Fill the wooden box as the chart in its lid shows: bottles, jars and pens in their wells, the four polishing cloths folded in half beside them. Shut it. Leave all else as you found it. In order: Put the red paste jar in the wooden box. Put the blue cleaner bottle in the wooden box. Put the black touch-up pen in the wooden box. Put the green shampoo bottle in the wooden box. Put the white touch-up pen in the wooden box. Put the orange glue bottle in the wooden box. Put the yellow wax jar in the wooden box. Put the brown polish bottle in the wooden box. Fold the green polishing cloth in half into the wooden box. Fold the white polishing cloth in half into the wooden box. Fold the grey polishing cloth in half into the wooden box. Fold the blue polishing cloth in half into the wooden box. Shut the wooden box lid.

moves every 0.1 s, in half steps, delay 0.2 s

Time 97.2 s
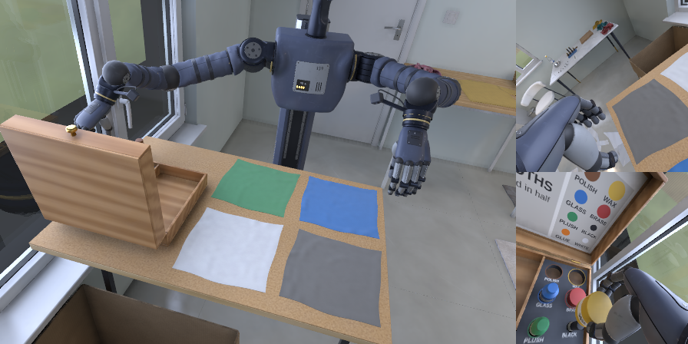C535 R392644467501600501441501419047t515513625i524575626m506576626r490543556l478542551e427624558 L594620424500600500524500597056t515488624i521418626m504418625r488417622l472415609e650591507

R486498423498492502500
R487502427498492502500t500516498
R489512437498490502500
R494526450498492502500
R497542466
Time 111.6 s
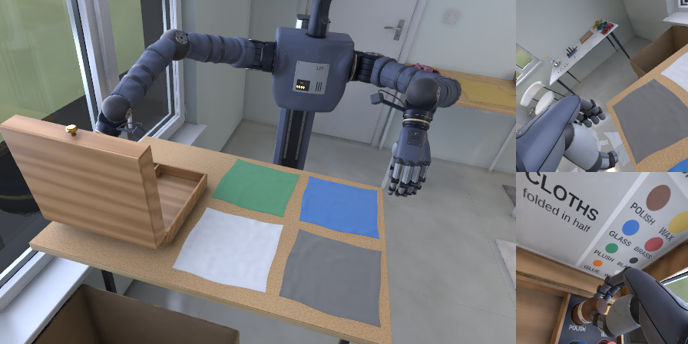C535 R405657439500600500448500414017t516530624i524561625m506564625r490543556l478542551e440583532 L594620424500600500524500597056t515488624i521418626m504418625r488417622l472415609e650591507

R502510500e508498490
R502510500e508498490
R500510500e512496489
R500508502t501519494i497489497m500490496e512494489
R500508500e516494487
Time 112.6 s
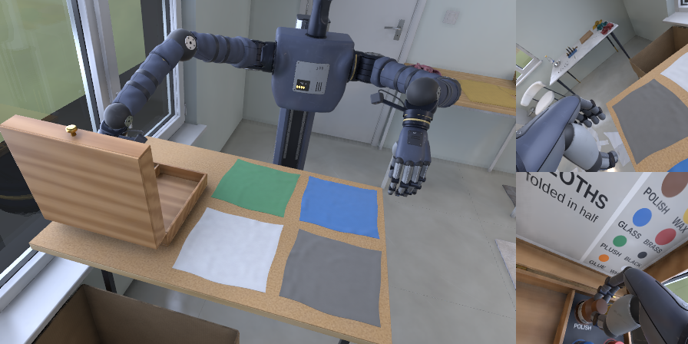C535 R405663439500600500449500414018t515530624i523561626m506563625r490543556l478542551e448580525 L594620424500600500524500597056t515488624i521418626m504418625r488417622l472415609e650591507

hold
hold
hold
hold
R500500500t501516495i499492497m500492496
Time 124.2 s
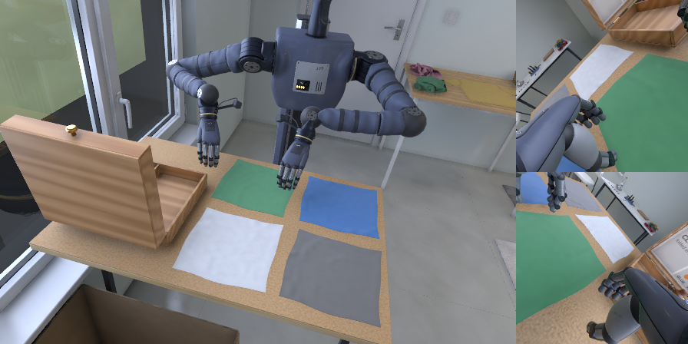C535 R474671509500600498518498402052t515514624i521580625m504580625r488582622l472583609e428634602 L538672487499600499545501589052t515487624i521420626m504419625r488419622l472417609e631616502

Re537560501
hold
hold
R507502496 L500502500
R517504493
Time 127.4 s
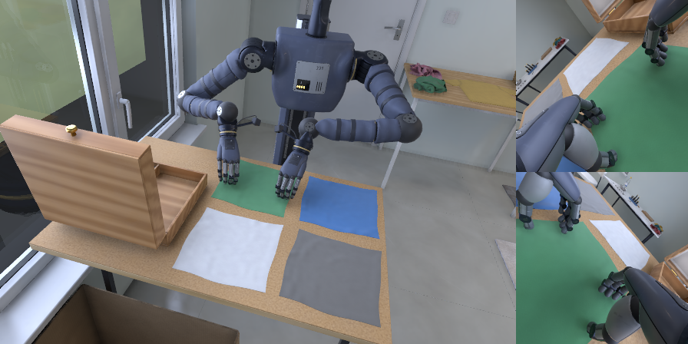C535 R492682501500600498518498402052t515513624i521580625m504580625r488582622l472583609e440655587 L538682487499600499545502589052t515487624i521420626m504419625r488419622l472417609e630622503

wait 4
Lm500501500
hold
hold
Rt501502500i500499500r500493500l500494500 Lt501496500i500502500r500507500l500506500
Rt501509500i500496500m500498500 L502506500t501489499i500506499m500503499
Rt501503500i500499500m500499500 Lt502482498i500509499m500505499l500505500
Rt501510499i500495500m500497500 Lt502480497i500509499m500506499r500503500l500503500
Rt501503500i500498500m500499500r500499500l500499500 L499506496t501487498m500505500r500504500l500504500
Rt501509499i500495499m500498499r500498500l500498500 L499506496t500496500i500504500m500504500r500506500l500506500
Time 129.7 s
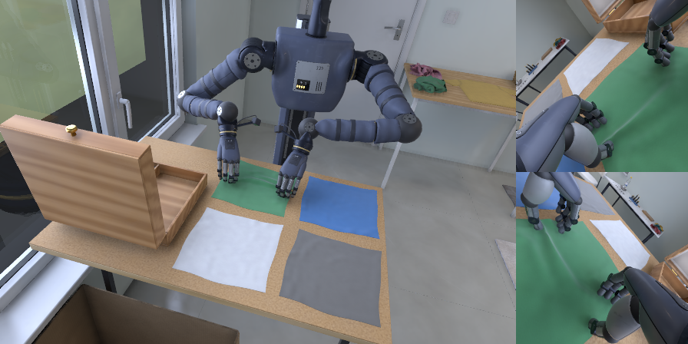C535 R492682501500600498518498402040t515519624i521572625m504576625r488571622l472574609e440655587 L538682487499600498545502589032t515474624i521427625m504426625r488425622l472424609e630623503

Ri500500501r500498500l500498500 Lt500501501i500501500m500501500r500506500l500505500
Rt501507499i500495500m500499500r500495500l500495500 Lt501491500i500506500m500503500
Rt500504500i500498500m500497500r500498500l500499500 L502508502t501482497i500510499m500505499
Rt501507499i500497499m500498500r500497500l500497500 Lt502477494i500511498m500506499
R499506496t501512498i500495499m500497500 L502506498t502484496r500503500l501503500
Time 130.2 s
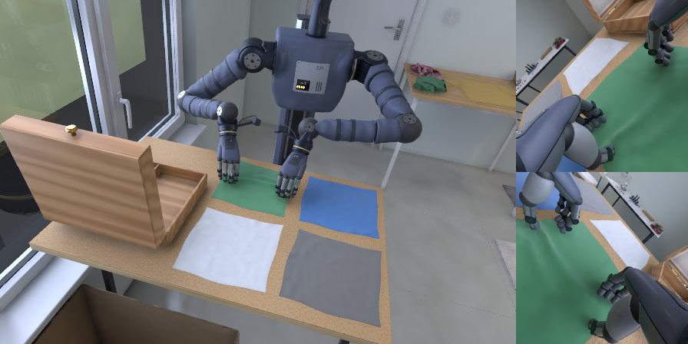C535 R492682501500600498518498402037t515520624i521570625m504574625r488570622l473572609e440655587 L538682487499600499545501589034t515477624i521428625m504427625r488430622l472428609e630623503

Rt501516497i500493498m500497499r500497500l500497500 Lt500497500i500504500m500503500r500504500l501504500
Rt501513498i500495499r500498500l500498500 L500504500t499506503i500500501r500504500l500505500
Rt501506500m500498500r500497500l500497500 Lt499507503i500498501r500503500
Rt500499501i500500501r500497500l500497500 L502506500t499506502m500502501r500503500l500503500
R500504500t500497501i500501501r500497500l500497500 Lr500503500l500503500
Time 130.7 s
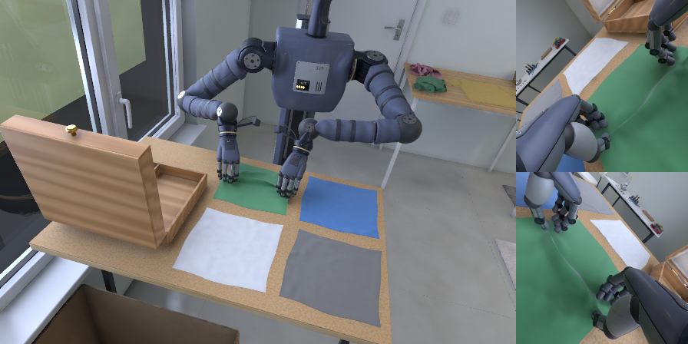C535 R492682501500600498518498402018t516534622i521564624m504570624r488567622l473569609e440655587 L538682487499600498545502589012t516462622i521437624m504433624r488435622l472433609e630623503

Rt500496501m500498500r500497500l500497500 Lt500505502
R500506500t500495501 L502506502t500505501
Rl500499500 Lt500506501
Rt500494502i500502501r499502500l500502500 Lt499508501i500498500m500499500r500497500l500497500
Rt500493502i500503501m500500501r499505500l500505500 Lt499509502i500497501r500494500l500494500
Ri500504501r500506500l500506500 Lt500509502m500498501r500493500l500493500
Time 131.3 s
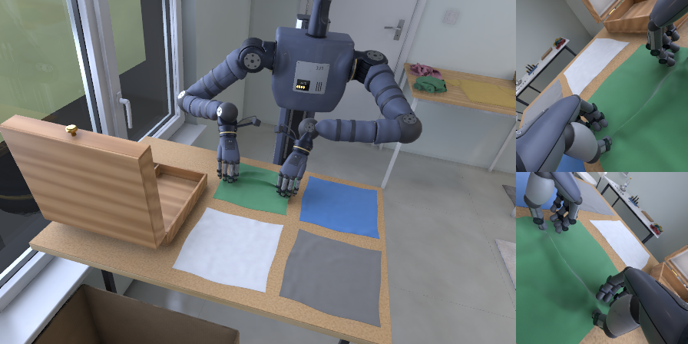C535 R492682501500600497518498402019t515533622i521564625m504569625r488563622l472565609e440655587 L538682487499600498545502589016t516466623i521435625m504434625r488438622l472436609e630623503

Rt500497501i500500501r500498500l500498500 Lt500503501i500499500m500500501r500502500l500502500
Rt500502500i500496499m500499499r500495500l500495500 Lt500498500i500501500m500501500
Rt500507498i500494498m500497499 Lt500496499i500503499m500502499
Rt500507499i500494498r500497500l500497500
Rt501512496i500493498m500497499 L500504500t501491497i500505498m500503499r500501500
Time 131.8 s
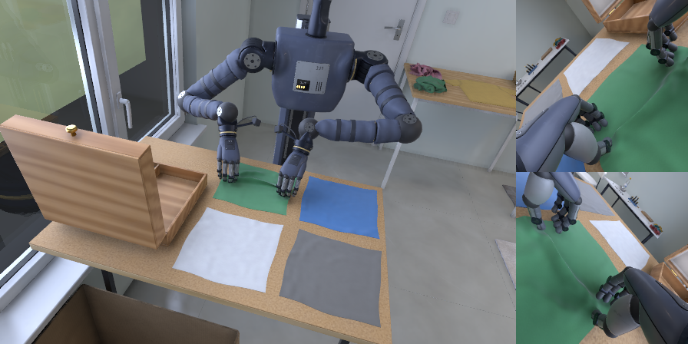C535 R492682501500600497518497402018t515533623i521564625m504568625r487563622l472565609e440655587 L538682487499600498545502589017t515466623i521434625m504433625r488437622l472435610e630623503

Rt502518493i500491497m500495498 Lt502484495i500509498m500505499
Rt502518492i499490497m500494498r500499500l500499500 L500504498t502480492i500510497m500506498
R498504500m500495499r500499500 Li500508498m500506499r500501500l500501500
R498506500t502513494i499491497m500496499r500498500l500498500 L502504502t501490495i499507498m500505499r500502500l500503500
R500500500500500500500t502512495i500490496m500496499r500498500 L500500500t499515507i500496503m500498503r500504500l500504500
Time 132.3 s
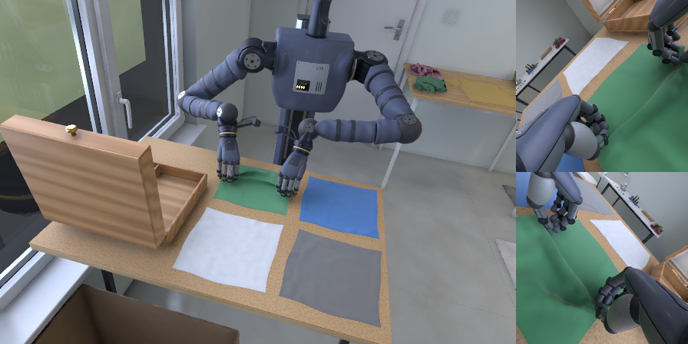C535 R492683501500600498518498402000t516545619i521557623m504562623r487561622l472563609e440656587 L538683487499600499545502589000t516451618i521442623m504439623r488438622l472435610e630623503

Rt502512495i500489496m500496499r500498500l500498500 Lt499512507i500498502m500500502r500505500l501506500
Rt502510496i500490497m500496500r500498500l501498500 Li500500502m500501502r500505500l501506500
Rt502510496m500495499r500498500 Lt500500501i500501501m500503501r500505500l500506500
Ri499489496r500498500l500498500 Lt500498501i500503501m500504501r500505500l500506500
Rt502511495i499488495m500494498r500497500l500497500 Li500504500m500505500r500506500l500506500
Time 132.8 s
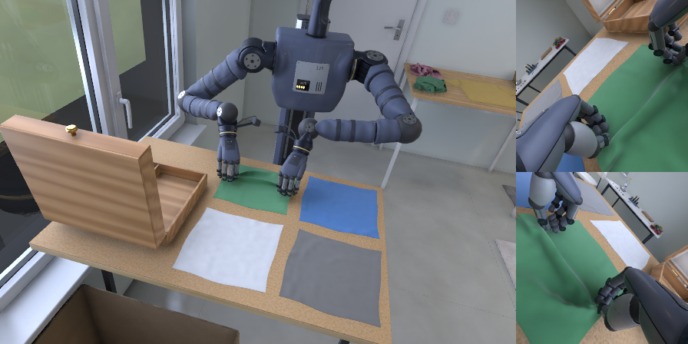C535 R492682501500600497518497402000t516550618i521556624m504560624r487558622l472560609e440655587 L538682487499600498545502589002t515459624i521442625m504442625r488444622l473443610e630623503

Rt502512495i499487495 Lt500496500i500505500m500505500r500506500l500506500
Lt500495500i500506500m500505500r500505500
Rm501494498r500499500 Li500506500m500505500
Rt503513494i499486495r500499500l500499500 Li500506499m500504500r500499500l500499499
Rm501493498 Lt500510499i500493499m500491499r500488500l500488500
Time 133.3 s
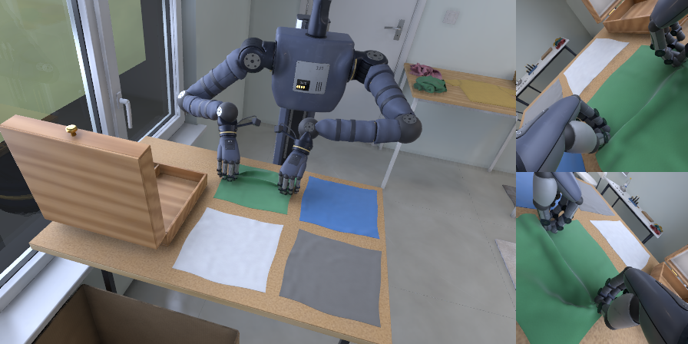C535 R492682501500600497518497402000t516550619i521556624m504559624r487555622l473557609e440655587 L538682487499600498545502589000t515457625i521447626m504447626r488452622l472451610e630623503

Ri499485494r500498500l500498500 Lt500526499i500484499m500476501r499477501l500480500
Rt502514493m500493497 Lt501531496i501477499m500471499r499474500l500476501
Ri498485494m500493497 Lt502534495i500475499m500477498r500476499l500480500
Li499476498m500480498r501486499l500487500
Rt503515493l500499500 Lt501511499i499479498m500487498l501490499
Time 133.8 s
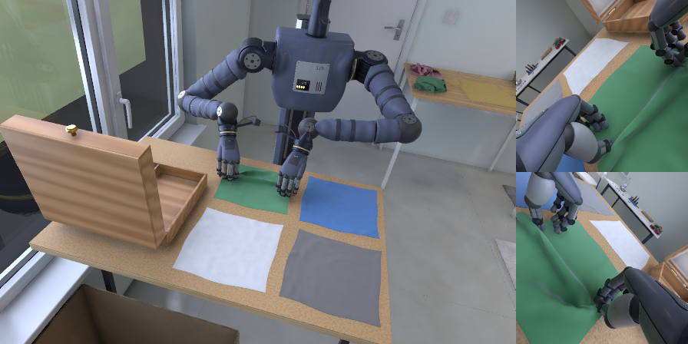C535 R492682501500600497518497402000t516550619i522555625m504558625r487553622l472555609e440655587 L538682487499600499545502589036t516479623i521430625m504426625r487428622l472429610e630623503

Ri499484494m501493497r500499500 Lt499501503i500492500m500499501
Lt498497504i500504501m500504502r500499500
Rt503516492r500499500l500499500 Lt498496503i500508502
Ri499483493m500492497r500499500 Lt499496501m500503500
Lt499499501i500502501m500501500r500501500l500501500
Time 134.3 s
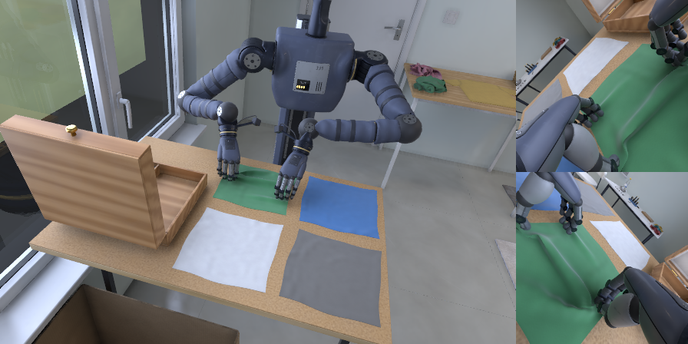C535 R493682501500600497518497402000t515550620i520556626m504557625r487552622l472554609e440655587 L538682487499600499545501589064t516493623i521414625m504415625r488418622l473416609e630623503

Rr500499500l500499500 Lt499492500i500505500m500503500r500505500l500504500
Rt504517491 Lt500485500i500508500m500504500l500505500
Lt500483499i500508499m500505500r500504500
Li500506499m500505500r500504500l500504500
Lt500491499i500504500m500505500r500506500l500505500
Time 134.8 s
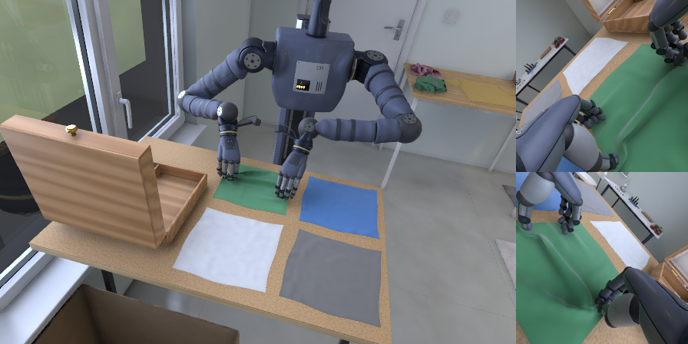C535 R493682501500600497518497402000t514550620i519556626m503557625r487551622l472552609e440655587 L538682488499600499545501589051t516488624i521423626m504419625r488422622l473420609e630623503

Lt500496500m500504500r500507500l500506500
Li500502500m500503500l500505500
Li500502500m500503500r500504500l500504500
Lt500498500r500503500l500503500
Lm500502500r500503500l500503500
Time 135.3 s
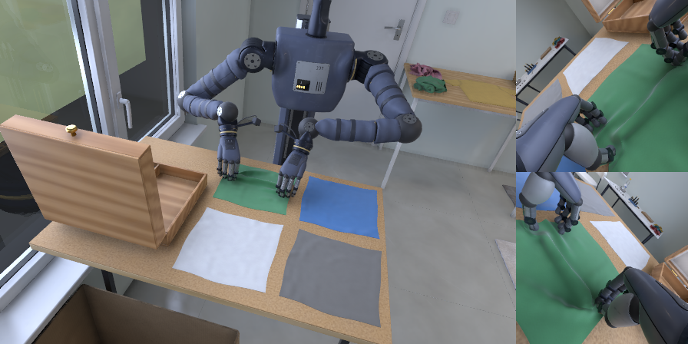C535 R493682501500600497518497402000t514550620i519556626m503557625r487551622l472552609e440655587 L538682487499600499545501589038t516480624i521428625m504426625r488430622l473428609e630623503

Lt500499500
L500506498498500500500l500502500
L500506498496500501500r500501500
L502508498496500501500
L502508498496500503500
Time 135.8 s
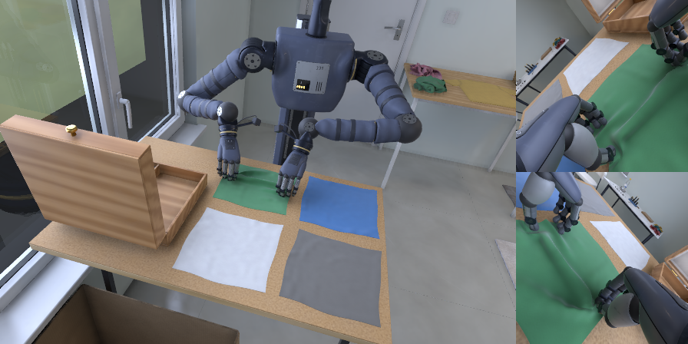C535 R493682501500600497518497402000t514550620i519556626m503557625r487551622l472552609e440655587 L538682487499600498545502589036t515480624i521429625m504428625r488433622l472432609e630623503

hold
Lt499499500
L500508498
hold
L500506498t499500500i500498500m500499500r500498500l500498500
Lr500495500l500495500
L502506498498500500500t500504500i500493500m500494500r500490500l500489500
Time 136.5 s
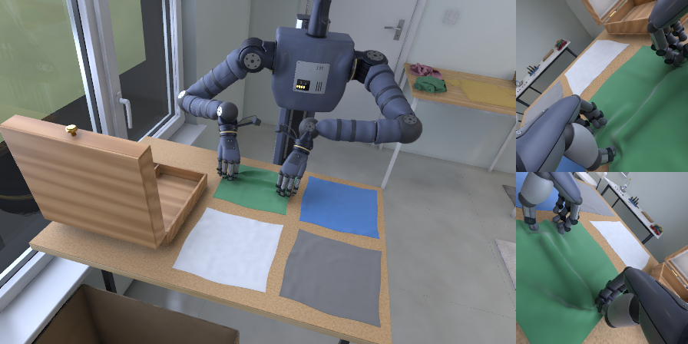C535 R493682501500600497518497402000t514550620i519556626m503557625r487551622l472552609e440655587 L538682487498600497545504589037t515480624i521429625m504428625r488433622l472431609e631623503

Lt500501500i500497500m500498500r500493500l500493500
Lt499502500i500497500m500498500r500495500l500495500
Lt499500500i500501500m500501500r499500500l500501500
L500508498t499496500r500505500l500505500
L500508498498500500500t499500500r500502500l500501500
Lt500498500r500504500l500504500
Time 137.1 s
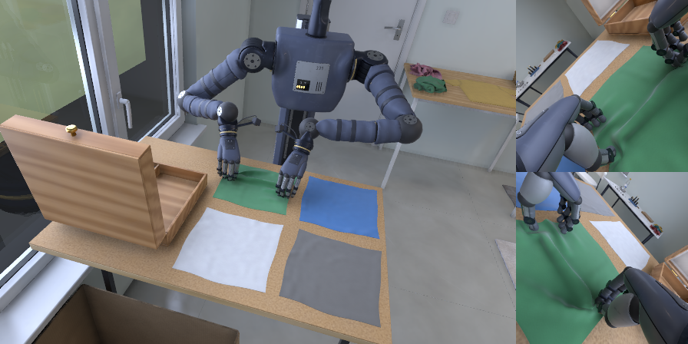C535 R493682501500600497518497402000t514550620i519556626m503557625r487551622l472552609e440655587 L538682487498600496545504589041t516481624i521425625m504425625r487426622l472424609e631623503

Lt500491499i500504500m500502500
Lt500496500m500504500r500502500l500502500
L502506498t500501500i500505500m500504500r500502500l500502500
Li500504500m500504500
Lt500492499i500504499m500501499r500503500l500504500
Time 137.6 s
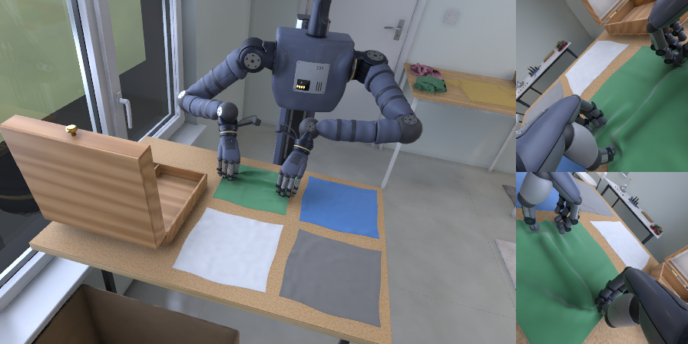C535 R493682501500600497518497402000t514550620i519556626m503557625r487551622l472552609e440655587 L538682487498600496545505589035t516479624i521429625m504428625r487430622l472428609e631624504

L500508498498500500500t501480496i500508498m500503499r500503500
Lt502469491i500513496m500506498
Lt502474492i500512497m500507499r500502500l500502500
Lt501485495i500509498m500507499r500504500l500504500
L500504500i500508498m500506499r500505500l500505500
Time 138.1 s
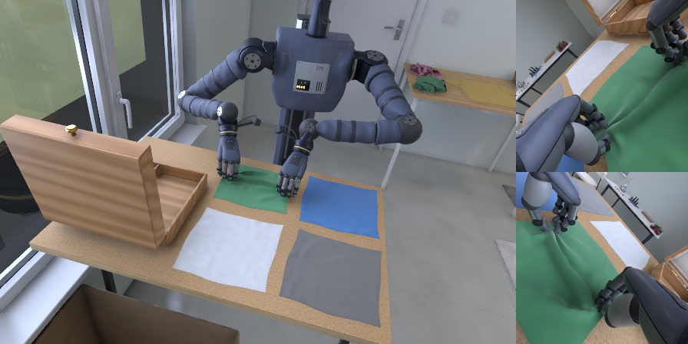C535 R493682501500600497518497402000t514550620i519556626m503557625r487551622l472552609e440655587 L538683487497600495545506589002t517455618i521441622m504436623r487434622l472432609e631624504

Lt501491497i500510497m500505499r500506500l501505500
L500506500t501490496i499511497m500504499l501504500
Rr500499500 L500506498498500500500m500503500r500504500l500504500
Lt501489496i499512497m500503500
Lt501488495i500513496m500503500r500503500l500503500
